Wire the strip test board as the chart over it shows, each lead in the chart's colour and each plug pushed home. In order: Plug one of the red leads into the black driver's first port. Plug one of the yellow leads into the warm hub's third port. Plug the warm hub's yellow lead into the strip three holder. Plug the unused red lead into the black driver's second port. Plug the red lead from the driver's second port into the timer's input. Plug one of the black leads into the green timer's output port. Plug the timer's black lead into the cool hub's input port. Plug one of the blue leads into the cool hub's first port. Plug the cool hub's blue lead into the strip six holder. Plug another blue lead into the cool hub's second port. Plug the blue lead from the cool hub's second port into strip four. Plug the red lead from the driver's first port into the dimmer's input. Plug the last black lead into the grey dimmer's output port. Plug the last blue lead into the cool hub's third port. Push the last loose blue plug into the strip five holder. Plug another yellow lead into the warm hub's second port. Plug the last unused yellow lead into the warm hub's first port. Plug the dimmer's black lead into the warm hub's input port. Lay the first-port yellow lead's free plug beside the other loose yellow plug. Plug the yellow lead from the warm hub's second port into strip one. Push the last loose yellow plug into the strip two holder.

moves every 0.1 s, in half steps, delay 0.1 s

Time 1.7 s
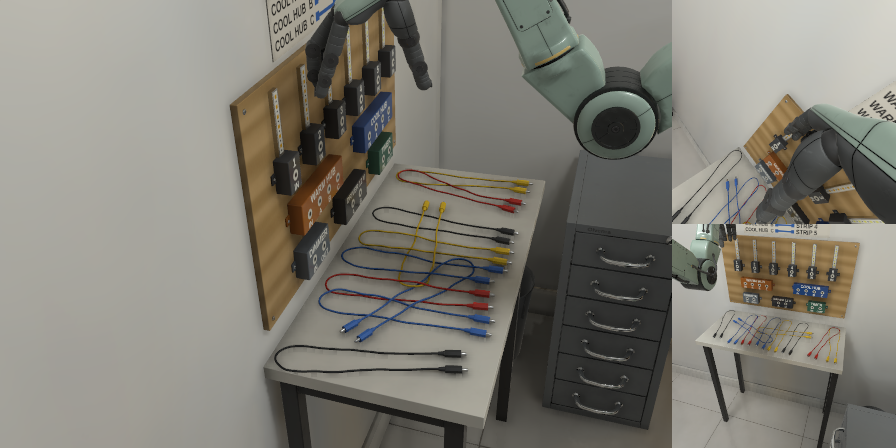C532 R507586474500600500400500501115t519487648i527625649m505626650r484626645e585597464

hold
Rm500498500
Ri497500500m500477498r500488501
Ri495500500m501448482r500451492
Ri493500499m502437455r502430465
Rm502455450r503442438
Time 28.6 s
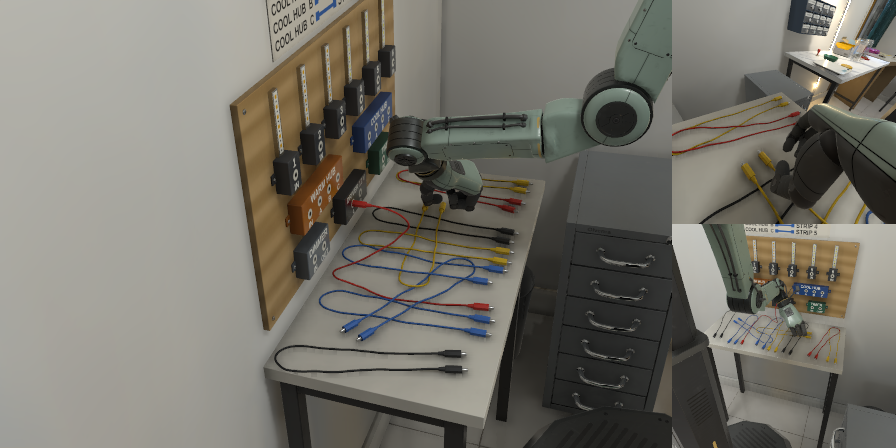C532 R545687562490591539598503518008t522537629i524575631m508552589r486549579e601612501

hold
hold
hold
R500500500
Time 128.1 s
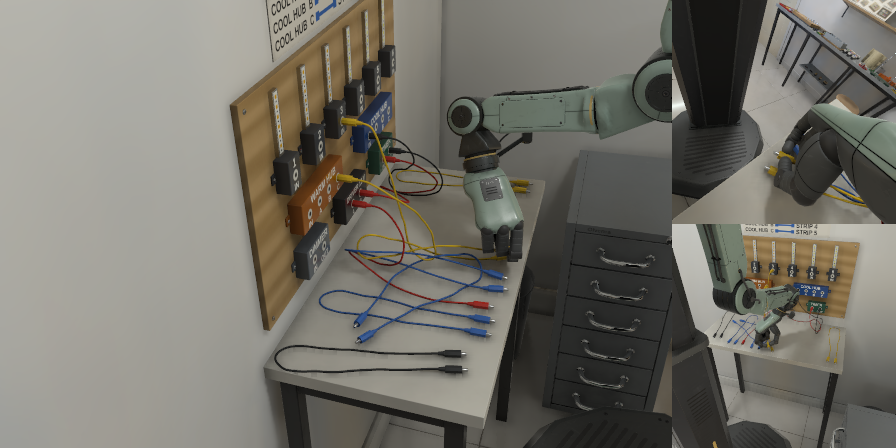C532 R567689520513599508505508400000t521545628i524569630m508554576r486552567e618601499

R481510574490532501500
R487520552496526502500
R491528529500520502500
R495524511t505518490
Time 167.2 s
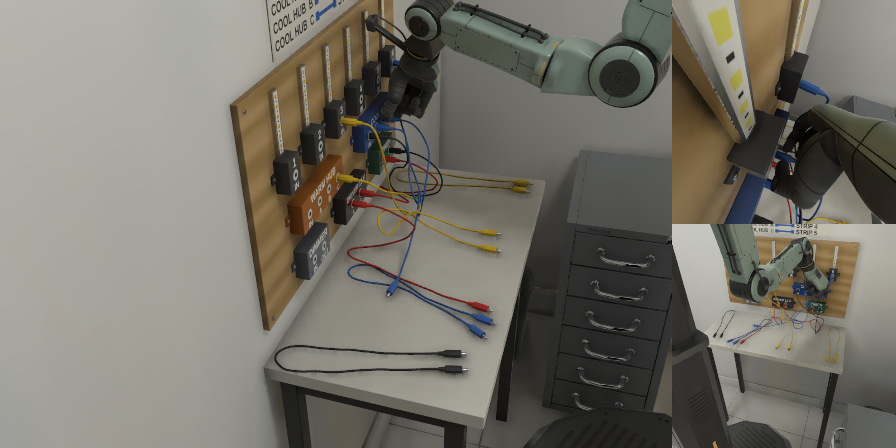C532 R518646577457589488537530588008t522537629i524576631m508553585r486549579e605599507

R546504437494488501500t500501500i500501500r500500501
R555518410492480501500i500499500m500500502
R559534388490470499500
R552546374490460497500i500497500
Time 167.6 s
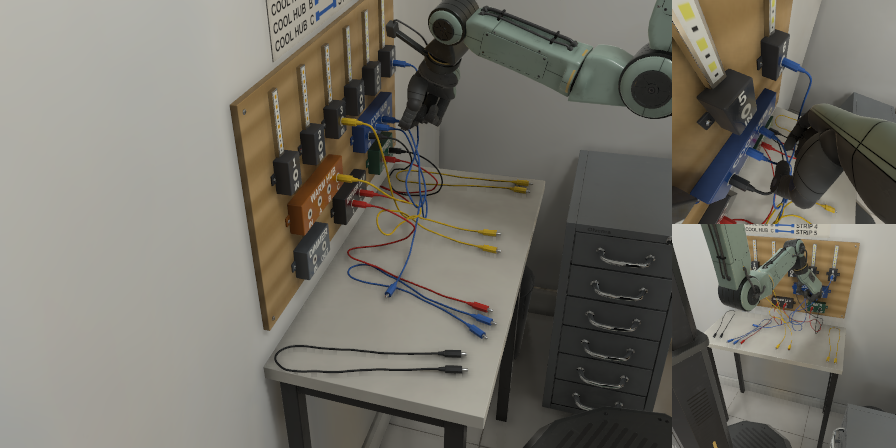C532 R527648564458589481530533590009t522537629i523578631m508552589r486549580e617601498

R539556367492448497500
R523562365492438499500
R505566369494428501500
R488566377498422504500
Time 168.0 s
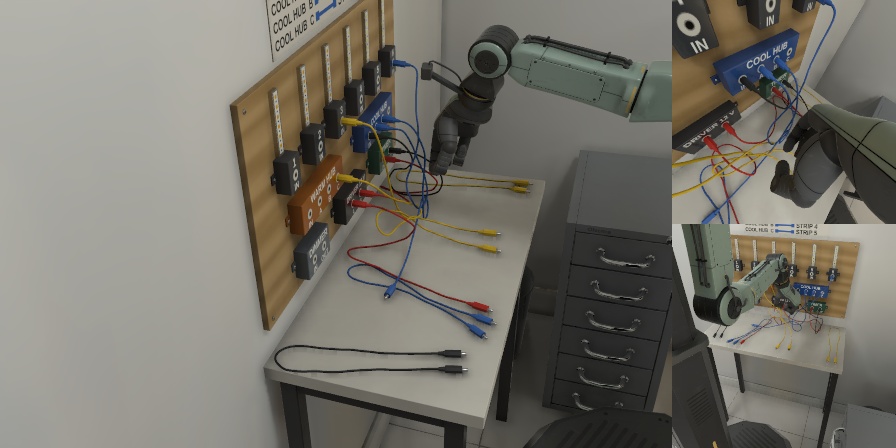C532 R537659534471588462496538592007t522538629i524575631m508552590r486549580e635601488

R471562394505420514500
R459554414510422521500
R450546443513432525500
R445538469515444529500
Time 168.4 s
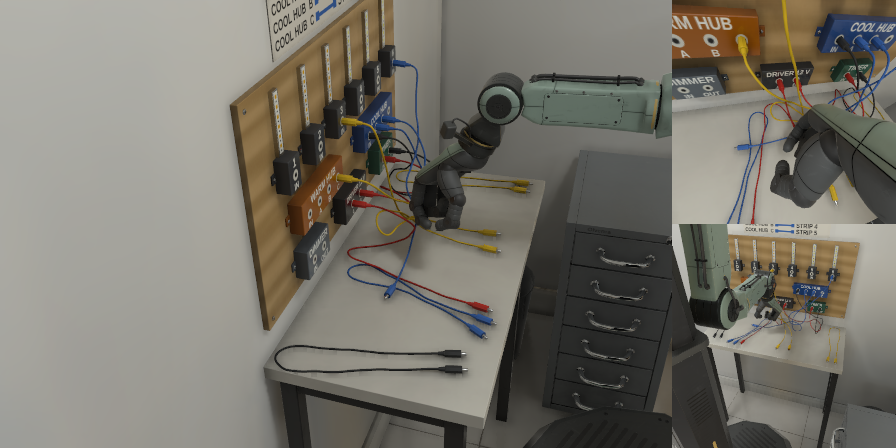C532 R532673510490589455441532575007t522538629i524575631m508552590r486549580e640601488

R442540486517454530500
R446550499515464529500
R457548508511478525500
R473540513508490517500
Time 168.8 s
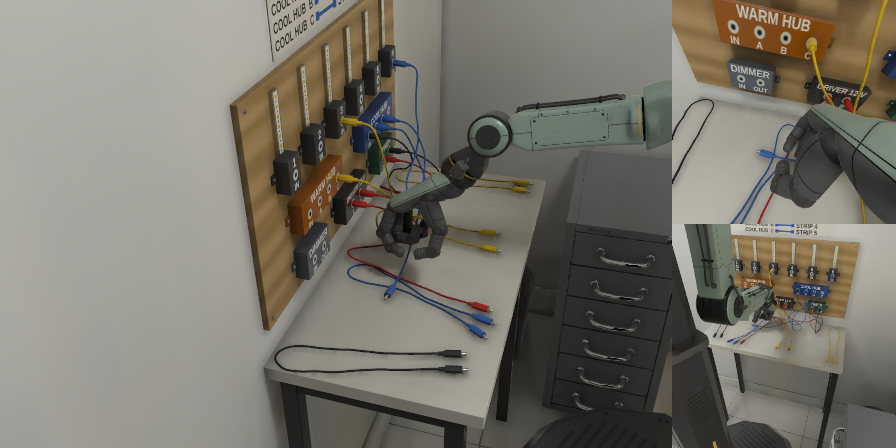C532 R520683506488592462414509550007t522538629i524575631m508552590r486549580e633601490

R487528511505498512500
R495512507
hold
R500500500500500500500
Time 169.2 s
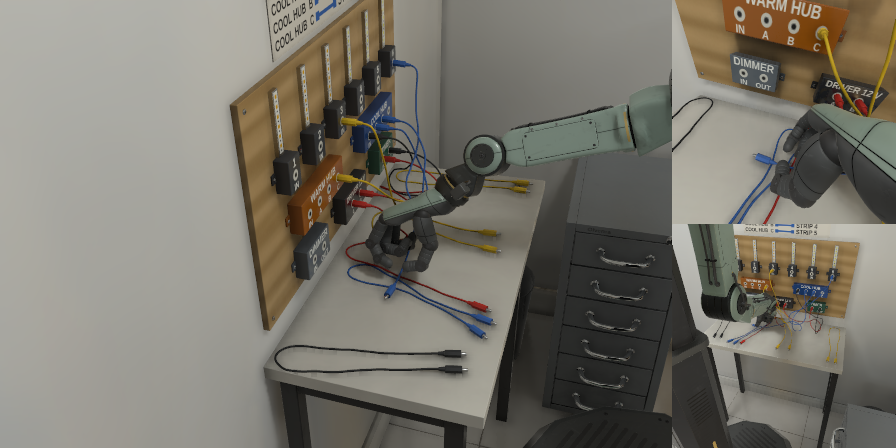C532 R516689508481592464411500546007t522538629i524575631m508552590r486549580e629602492

hold
hold
hold
R493508491498496496500
R488516483495490492500
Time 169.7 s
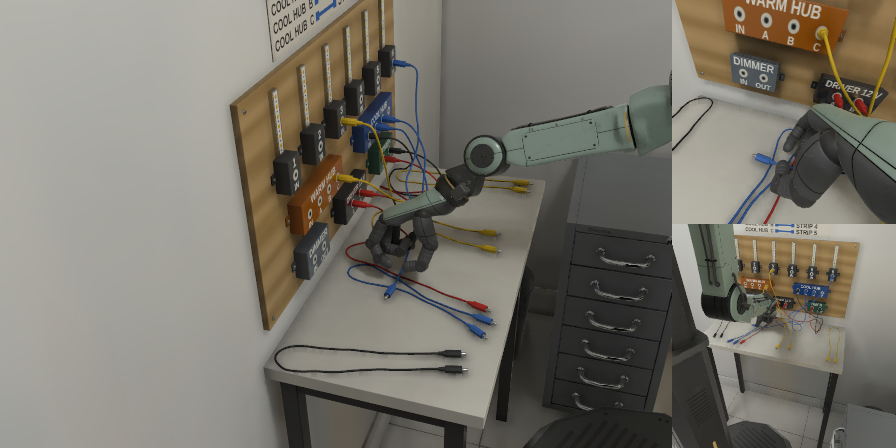C532 R516689507482592464411500546007t522538629i524575631m508552590r486549580e629602492

R486522479495488490500
R486528481495490490500
R491528487497494492500
R497522494i500498500
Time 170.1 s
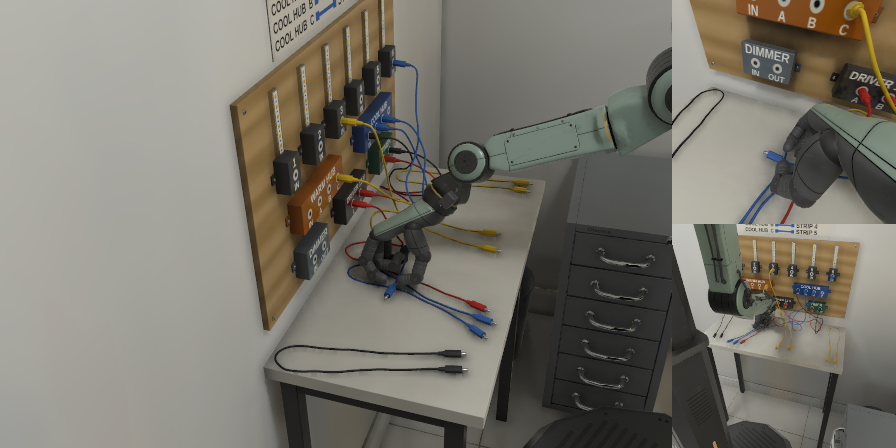C532 R513695503491591460408508539007t522538629i524575631m508552590r486549580e622602494

R500510498500498500500t500499500i500499500
R504508498t500502498i500497499m500500499r500500498
Rt499500500i500500501m499500500r500499500
Rt500501500i500500501
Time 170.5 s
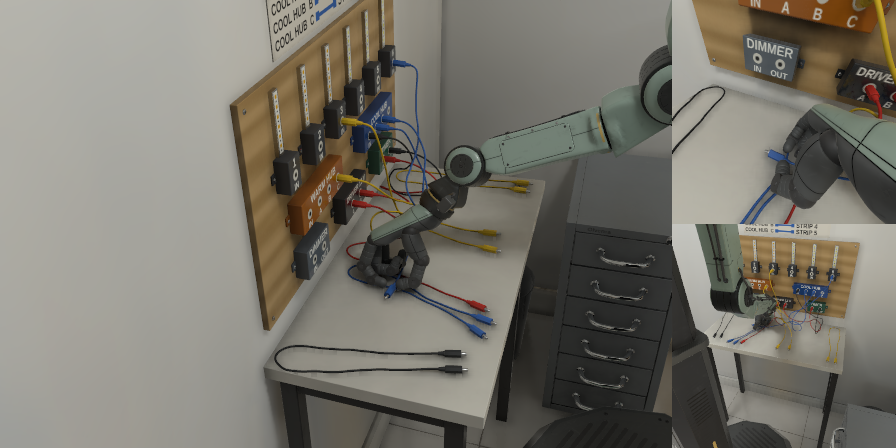C532 R513696503491591460408508538005t522539628i524573629m508552589r486549579e619601495

Rt501505498i501496499m500500498r500500498
Rt500502501i500499502m501500500r500501500
Rt500503501i500497502m500500501r500500501
Rt500502501i500498502
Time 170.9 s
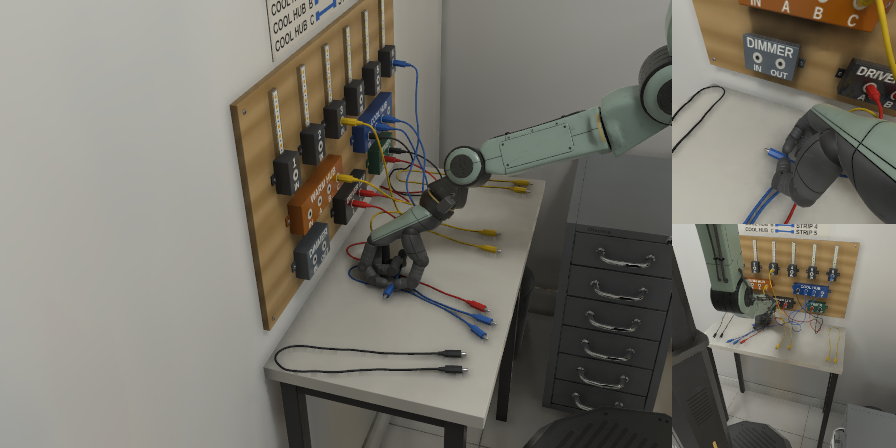C532 R513696503491591460408508538001t523541628i525571629m508552588r486549579e619601495

Rt500504500i500497501
Rt500504500i500501501
Rt499500500i499502501
Rt501507496i501493497m500500498r500501498
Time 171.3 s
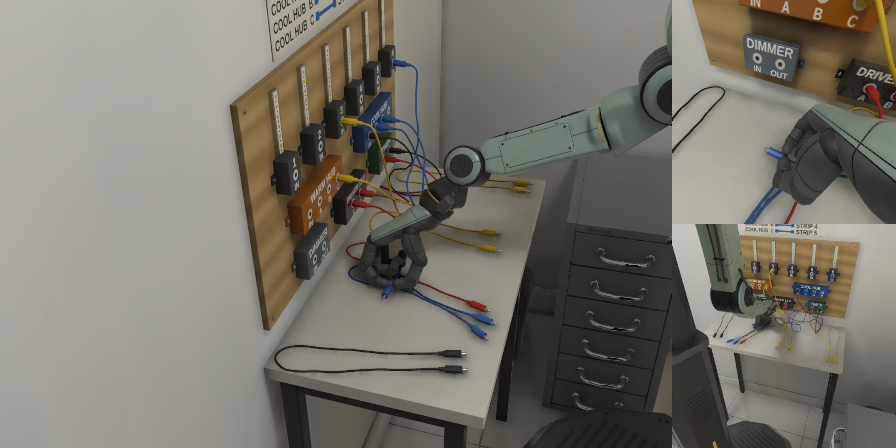C532 R513696503491591460408508538000t522544629i525569630m508552590r486548580e619601495

Rt502514492i502486493m500500496r500500496
hold
Rm500500496r500500496
Rt502515491i503486493m500500496r500500497
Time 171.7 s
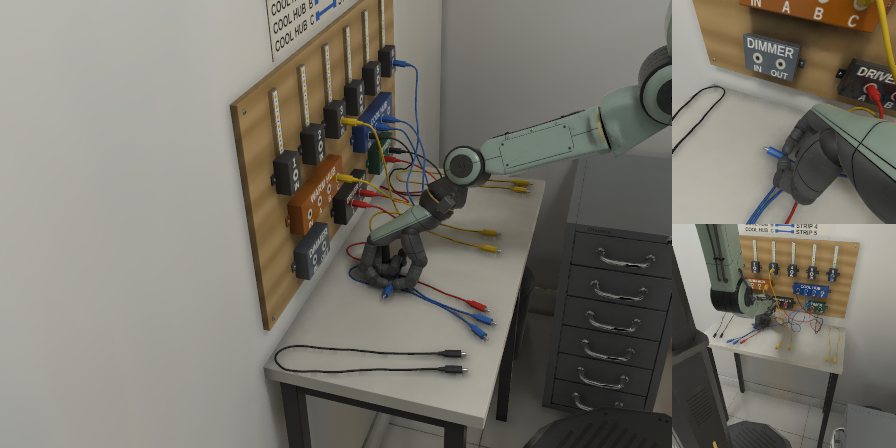C532 R513696503491591460408508538000t522544629i525568629m508552586r486548576e619601495

Rr500500497
R506504497t502516491i502485493m501500496r500501497
R504498498
R502490500t503517490i497485491m500500497r500501497
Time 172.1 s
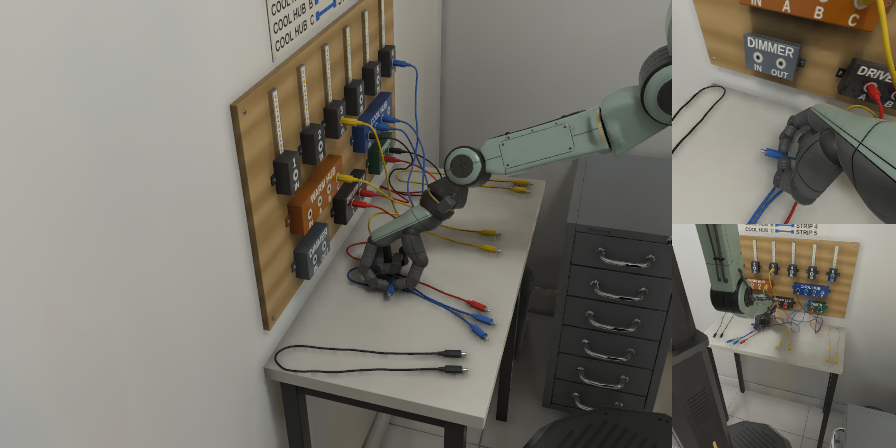C532 R513696503492591460408508538000t521545629i533566630m508553581r486549572e619601495

R502478500t505519489i493487493m500501497r500501498
R502470500t506516491i497488493r500501498
R500472500t507514493r500501498
R498478500t506512494i500489494r500501499
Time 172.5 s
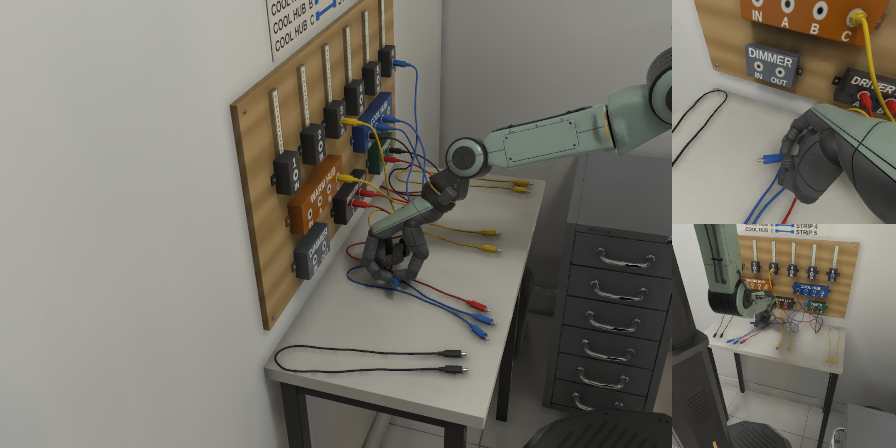C532 R514691503492591460408508538000t517549627i527564629m508554577r486550569e622602494

Rt507510496i501491496m500500501r500500501
R500498500t506507497i500493497m500500502
Rt506505498i499496498m500499503r500499503
Rt505503499i498498499m500499504r500499503
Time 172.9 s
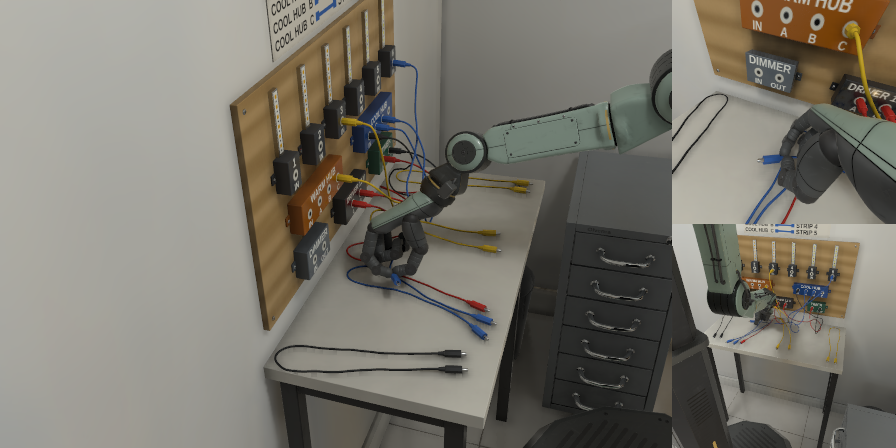C532 R513689503492591460408508538000t517548628i526563630m508553579r486551570e623602494

Rm500499504r500499504
Rm500500503
hold
hold
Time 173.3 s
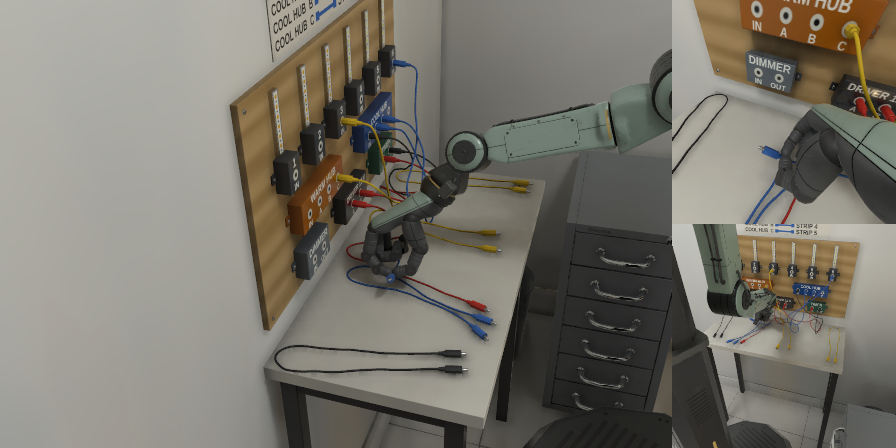C532 R513689503492591460408508538000t520547629i525564630m508552583r486549574e623602494

R500512500t503506497i501496498m500500501r500500501
R500524500
R500526500t502507497i501495498
R500524500t502508496i501494497m500500499r500500499
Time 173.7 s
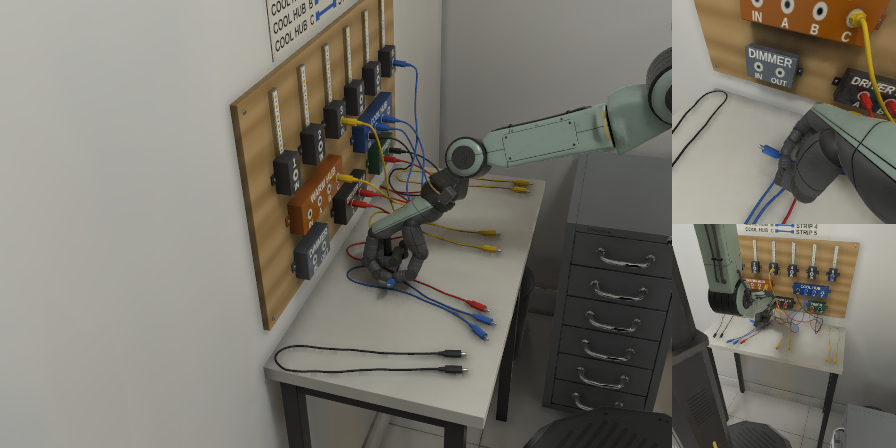C532 R514693502492591460408508537000t521547629i525564630m508552584r486549575e621602494

R500518500
R500512500
R500506500t502504497i500498498m500500501r500500501
Rt501496499i499505499m500500503r500499504
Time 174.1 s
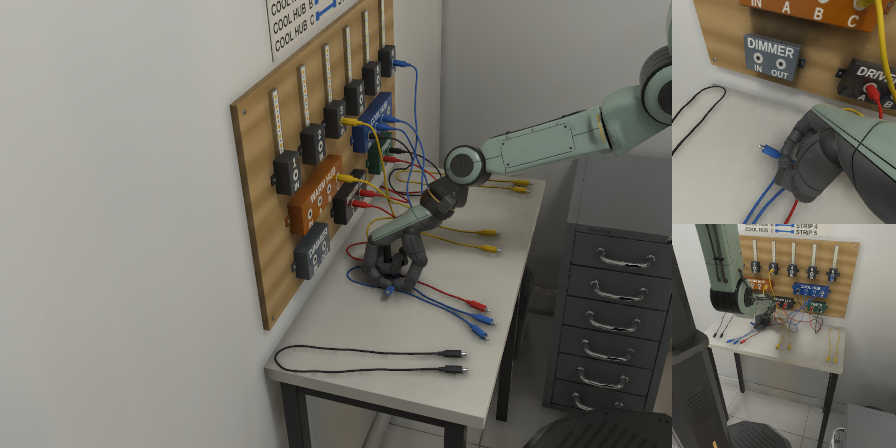C532 R513696503492591459408508538000t521547629i525564630m508552583r486549574e619601495

Rt502490501i499510501m499501504r500499505
R500502500t501489501i499511501m499500503r500499504
Rt500493500i498510502m500500503r500500502
Ri499508502m500500502
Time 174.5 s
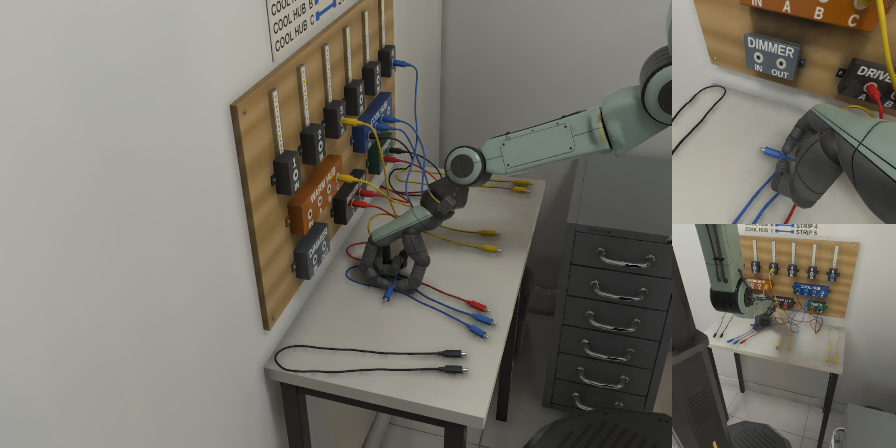C532 R513696503492591460408508538005t522538629i525572629m508553587r486548579e619601495

Ri499507502m500500502
hold
Rt500501500i498505502
Ri498504502
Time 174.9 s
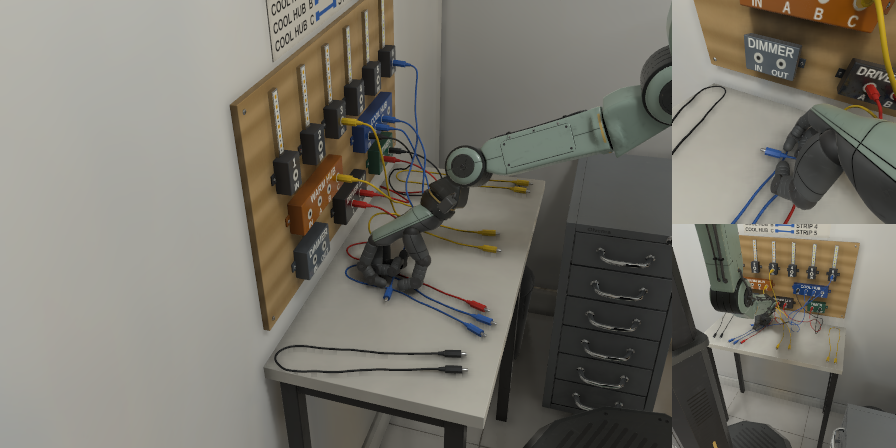C532 R513696503491591460408508538008t522537629i524576629m508553590r486548580e619601495

hold
R502500500i499503503
R504490502500500500500
R509480505500500504500i499502502
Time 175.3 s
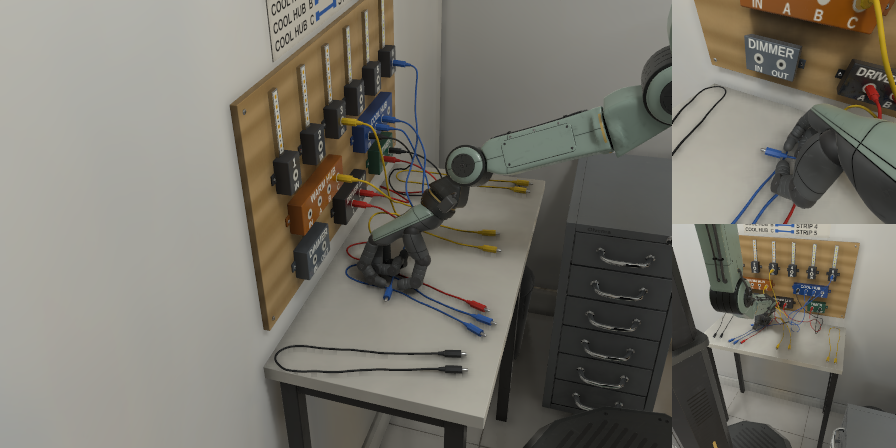C532 R514695502491591460408508538008t522538629i523578631m508553590r486548580e620602495

R511472511501502508500i500499500
R512470517501504510500i500497499
R508478519503502508500i501497498
R500490516505498506500
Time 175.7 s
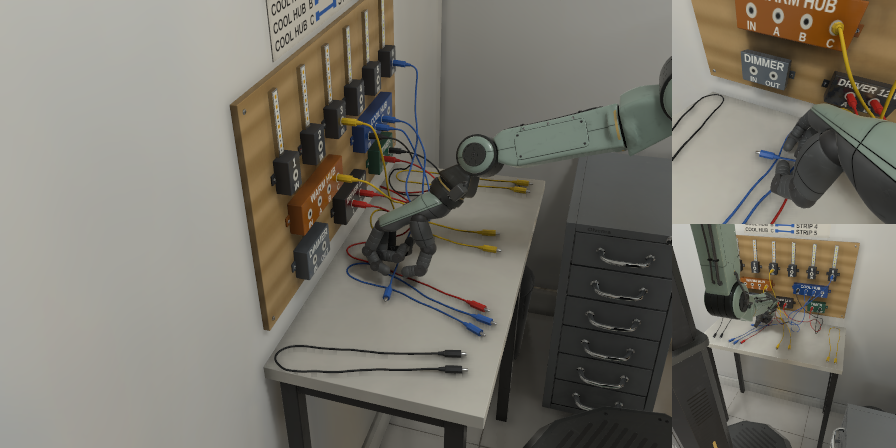C532 R516690505485591461408502539008t522538629i523577632m508552590r486548580e626602493

R495498511
Ri500499500
R500500500
hold
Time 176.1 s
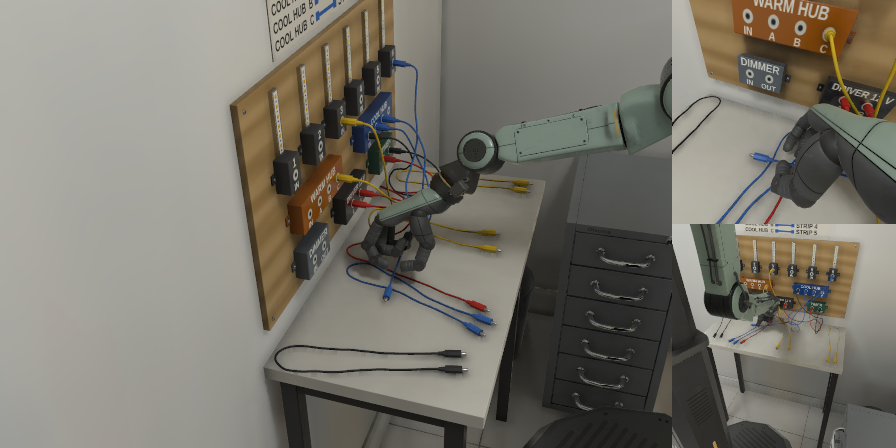C532 R515689507484591462408500538007t522538629i524576631m508552590r486548580e626602493

hold
hold
R493508487500494498500
R485516473500488496500
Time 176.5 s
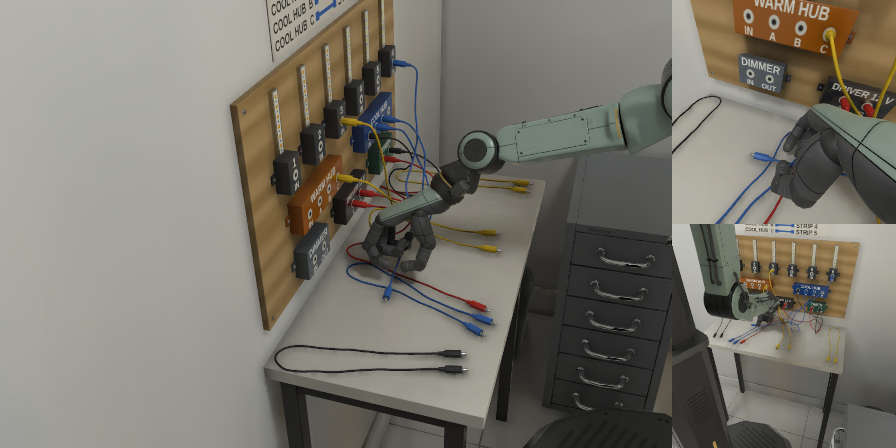C532 R515689507485591462407500538007t522538629i524575631m508552590r486548580e626602493

R481524470500484496500
R481528472498486496500
R488526481498492498500
R495520492500496500500i500498500
